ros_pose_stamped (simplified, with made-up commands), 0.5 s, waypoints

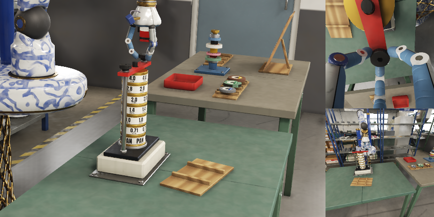R 421 -94 1077, -1 0 -100, -49 87 0, 30, tips 0 -23 147, 21 11 147, -19 11 147. Base. Camera 427 -1747 1384, 3 96 -28, 100 -2 4
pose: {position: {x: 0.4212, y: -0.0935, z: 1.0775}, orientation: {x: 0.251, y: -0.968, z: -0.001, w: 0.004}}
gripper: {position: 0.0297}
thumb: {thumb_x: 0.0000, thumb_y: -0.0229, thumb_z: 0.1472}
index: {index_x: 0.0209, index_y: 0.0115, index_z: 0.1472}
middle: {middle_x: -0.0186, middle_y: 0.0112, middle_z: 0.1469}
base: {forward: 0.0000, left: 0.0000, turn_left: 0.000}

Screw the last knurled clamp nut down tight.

pose: {position: {x: 0.4206, y: -0.0928, z: 1.0774}, orientation: {x: -0.324, y: -0.946, z: -0.002, w: 0.002}}
gripper: {position: 0.0132}
thumb: {thumb_x: 0.0000, thumb_y: -0.0082, thumb_z: 0.1404}
index: {index_x: 0.0032, index_y: 0.0016, index_z: 0.1383}
middle: {middle_x: -0.0036, middle_y: 0.0017, middle_z: 0.1384}
base: {forward: 0.0001, left: 0.0001, turn_left: 0.000}
